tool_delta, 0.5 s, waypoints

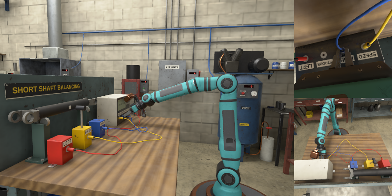R -165 287 1340, -80 58 17, -20 0 -98, 12. Base. Camera 351, 0 11 99, 100 -2 0

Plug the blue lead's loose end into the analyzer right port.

R500500499500500500517 B500500500
